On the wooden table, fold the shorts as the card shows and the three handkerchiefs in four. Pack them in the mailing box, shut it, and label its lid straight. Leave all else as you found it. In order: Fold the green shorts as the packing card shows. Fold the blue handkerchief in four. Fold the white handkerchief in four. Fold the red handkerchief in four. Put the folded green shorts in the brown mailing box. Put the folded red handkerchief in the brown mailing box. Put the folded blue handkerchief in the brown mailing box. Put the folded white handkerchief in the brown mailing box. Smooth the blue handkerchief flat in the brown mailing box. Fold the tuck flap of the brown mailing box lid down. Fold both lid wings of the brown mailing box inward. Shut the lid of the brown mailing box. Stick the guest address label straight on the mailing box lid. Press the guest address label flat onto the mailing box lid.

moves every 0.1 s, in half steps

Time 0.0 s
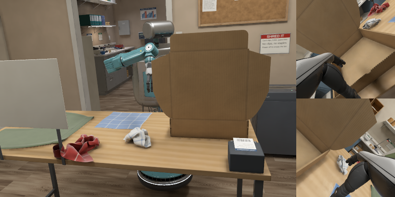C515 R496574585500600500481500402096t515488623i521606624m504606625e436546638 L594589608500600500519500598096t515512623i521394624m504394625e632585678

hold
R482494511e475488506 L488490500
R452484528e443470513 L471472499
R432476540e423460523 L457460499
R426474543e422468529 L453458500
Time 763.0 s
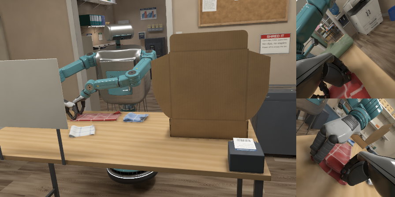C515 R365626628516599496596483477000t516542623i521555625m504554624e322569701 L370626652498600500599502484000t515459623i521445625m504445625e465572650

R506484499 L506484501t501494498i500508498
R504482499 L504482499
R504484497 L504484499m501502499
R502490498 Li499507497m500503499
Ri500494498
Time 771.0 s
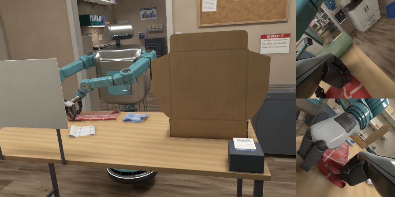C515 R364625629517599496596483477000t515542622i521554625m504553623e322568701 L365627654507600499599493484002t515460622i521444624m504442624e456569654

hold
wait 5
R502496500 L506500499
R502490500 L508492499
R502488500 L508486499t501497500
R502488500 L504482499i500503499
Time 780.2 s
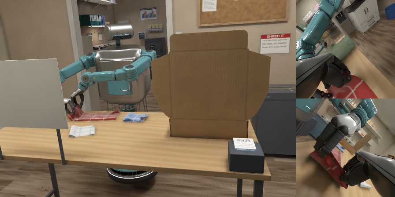C515 R364619629539591488587459473000t515538624i521554625m504554625e319572707 L370615653507600499598493484001t516459623i521444624m504442624e462562649

Rt500504500i500495500m500495500
Rt500505500i500494499m500494500
Rt500507499i500494498
Rt500507498m501497498
Rt501511497i499493498m501497498
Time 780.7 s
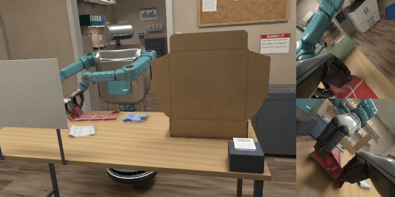C515 R364619629539591488587459473000t515539626i522552626m504549626e319572707 L370615653507600499598493484001t516459623i521444624m504442624e462562649

Rt501514495i498490496m501496497
Rt501514495i498489496
hold
hold
R510484498500500502500 L508488499
R517468495501500506500 L514474498
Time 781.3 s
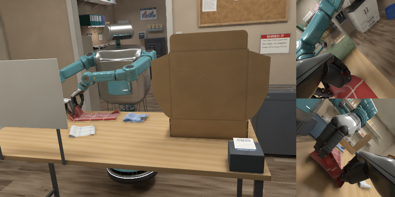C515 R364619629539591488587460473000t515539625i521551626m505549625e319572707 L370615653507600499598492484001t516459623i521445624m504442624e462562648

R521460494501500508500 L518468497
R521460494503498508500 L518468499
R521462494503498508500 L518470497
R523462494501500506500 L518470497
R525466494501500506500e498474488 L524472496
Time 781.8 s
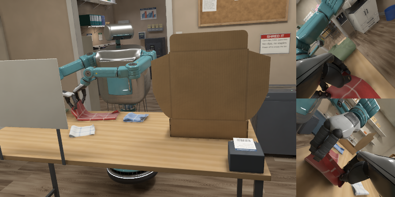C515 R371608627532594490590467473000t515539625i521551626m505549625e318566705 L375606652507600499599493484001t516459623i521445624m504442624e467558645

R527472493501500508500 L528474495500500502500
R529476493501500508500 L529478493501500504500e534488486
R529476493501500508500 L529476493503500504500
R530476495503498508500 L530476495503500504500
R531476493503498508500 L530478495
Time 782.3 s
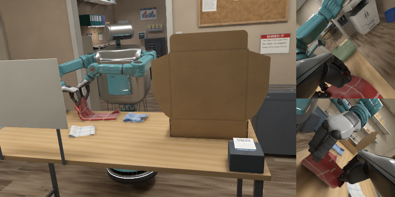C515 R378601626525596492593474473000t515539625i521551626m505549625e320560700 L383600651504600499599496484001t516459623i521445624m504442624e476556642

R531476493501500508500 L529478493501500504500
R532478495502500510500 L529478493501500504500
R535480492504500512500 L536480494501500506500
R541484491504498513500 L541484491502502510500
R543488491502498514500 L543488491504502510500
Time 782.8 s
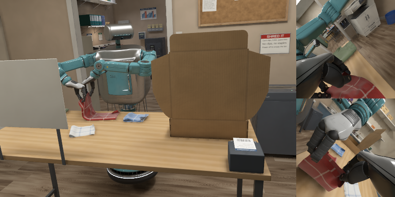C515 R387596624515599495595484473000t515539625i521551626m505549626e324554694 L392594649498600500599502484001t515459623i521445624m504442624e487555640

R545488491502498514500e529470467 L543488491504500510500
R545486491504500513500 L543488491502500510500
R545488491504500513500 L545490491502500510500e561504502
R543496491502498514500 L543498491504500510500
R539506492502498512500 L539506492504500510500
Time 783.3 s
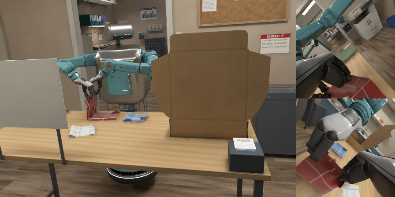C515 R398593622503600498596497474000t515539625i521551626m505549626e333547685 L403592647489599502598511484001t515459623i521445624m504442624e503558640

R537510492504500512500 L537512492502500510500
R537510492504500512500 L537512494502500510500
R539510494502498510500 L539510494502500510500
R539510492502498510500 L539510492504500510500
R539510492502500512500 L539512492504500510500
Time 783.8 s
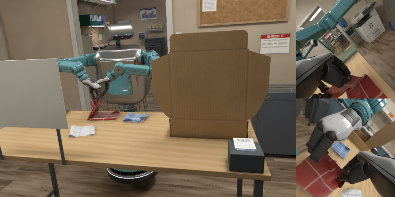C515 R408596620493600500597507475000t515539625i521551626m505549626e343546679 L413595645480598504597521484001t515459623i521445624m504442624e516563644

R537510492502500512500 L537510492502500510500
R524506496 L523506494
R508502499
hold
hold
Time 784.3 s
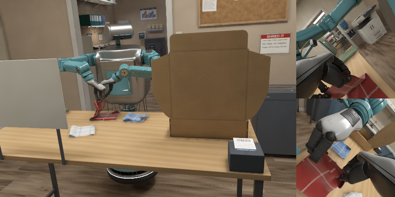C515 R413598619487599501596512475000t515539625i521551626m505549626e349545676 L418596644475597505596525484001t515459623i521445624m504442624e522565647

hold
hold
hold
hold
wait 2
R513510504501498506500 L513512506501498506500
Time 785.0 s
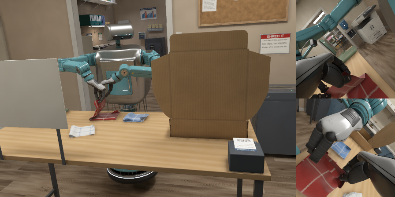C515 R413598619488599501596512475000t515539625i521551626m505549626e349545676 L418596644476597505596525485001t515459623i521445624m504442624e522565647

R528520508502496512500 L526522510502496510500
R536524508502496514500e538494486 L532526511502496512500
R536524508502494512500e540494485 L530524511500498512500
R532524509502494512500 L528526512500498512500
R532524509502496514500 L528528512502496512500t501495499
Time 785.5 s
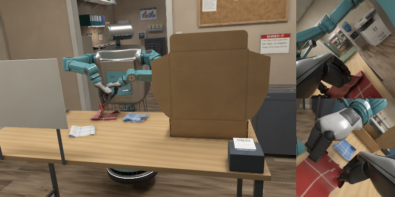C515 R420604621477597502595523479000t515539625i521551626m505549626e358544673 L425602647466594504593535487001t515459623i521445624m504442624e533570654

R528526508502496514500 L526528508502496512500e537510528
R523528504502496512500 L521530507502498512500m500502500e531510527
R519530503502494512500 L517532505502498512500t501495498m500503500
R519530503502494514500 L517532503502496512500i499505499
R521530505502494514500e542528495 L519532505502496512500
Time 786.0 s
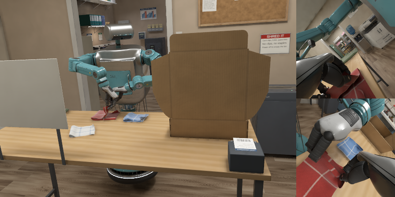C515 R426611623465594503592535484000t515539625i521551626m505549626e369546671 L430610648455589505589545491001t515459623i521444624m504443625e541574661

R521528503502496512500e538534498 L517532505500496512500t501494498
R512524502501498508500e526528500 L511526504m500503499
R506520501e512522500 L506522501500500502500
R504518499e506520501 L504520501
R504518499e504520501 L504520501i500505498
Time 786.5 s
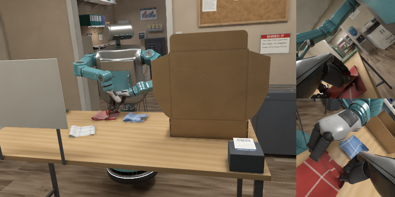C515 R429617623459591504590541486000t515539625i521552626m505549626e375554670 L432617649450587504586550492001t515460623i520445625m504444625e544578666

R506516501e504518501 L504520501
R506516501e506518501 L504518501
R504510499 L502512500
L502504500
hold
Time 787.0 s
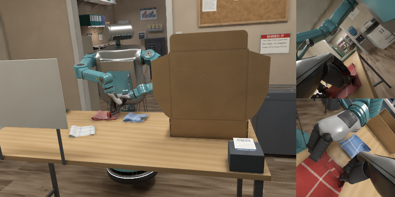C515 R430620623459591503590541486000t515539625i521552626m505549626e377557671 L433620649450587504586550492001t515460623i521446624m504444625e544580667

hold
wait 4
R500504500 L500504500
R500508500 L500510500
R500510500 L502512502
R500510500 L502512502
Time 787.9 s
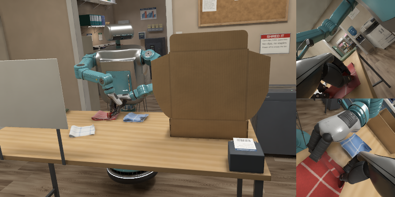C515 R430621623459591503590541486000t515539625i521552626m505549626e377558671 L433622649450587504586550492001t515460623i521446624m504444625e544580667

R500510500 L502512500
R500508500 L500510500
R496504499t501510497i499494498m500499499 L498504500t501496499i500502499m501501499
R492498499t501506498i500498499m500501499 L494498501t500502500i500498500m500498500
R490496502t500496499i500509500m500509499 L492494501t500508501i500493501m500495500
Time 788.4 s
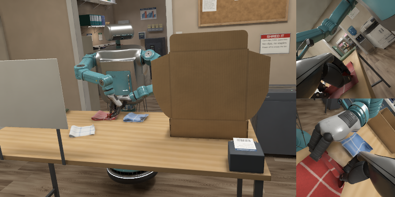C515 R430623623459591503590541486000t515539625i521552626m505550626e376559671 L433623649450587504586550492001t515460623i521445624m504443625e543581668

R492496501t500501499i500502500m500504500 L492494501t500507501i500494501m500496500
R494496501t500496499i500507498m499509500 L494494501t500510501i500491501m500493500
R494496501t500498500i500502499m500503501 L494496501t500504500i500497500m500497500
R494496501t500493500i500507499m500507500 L494496501t500506500i500494500m500494500
Rt500490500i500510500m500509500
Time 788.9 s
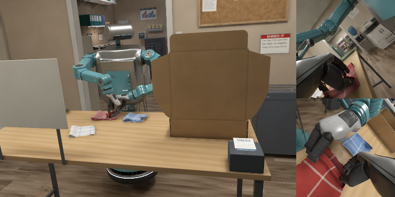C515 R428622624459591503590541486008t515536624i521558625m504559625e374558671 L431622650450587504586550492019t515470624i521436625m504436625e542581666

R508498501 L508498499
R520498499t500494500 L520498497
R526498498 L526498498
R526498498 L524498498
R526498498 L524498498
